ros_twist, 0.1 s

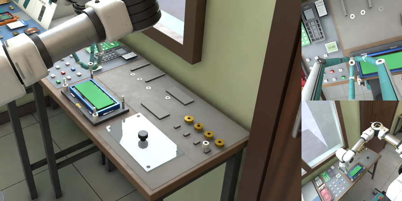R 471 177 74, 4 7 -100, -63 -77 -8, 13, tips 0 -12 199, 12 7 199, -10 6 200. Base. Camera 42 -926 782, 42 69 -59, 86 -51 1

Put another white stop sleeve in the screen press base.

twist: {linear: {x: -0.003, y: 0.002, z: -0.011}, angular: {x: -0.03, y: 0.00, z: 0.04}}
gripper: {position: 0.000}
thumb: {thumb_x: 0.000, thumb_y: 0.000, thumb_z: 0.000}
index: {index_x: 0.000, index_y: 0.000, index_z: 0.000}
middle: {middle_x: 0.000, middle_y: 0.000, middle_z: 0.000}
cmd_vel: {linear: {x: 0.000, y: 0.000}, angular: {z: 0.00}}
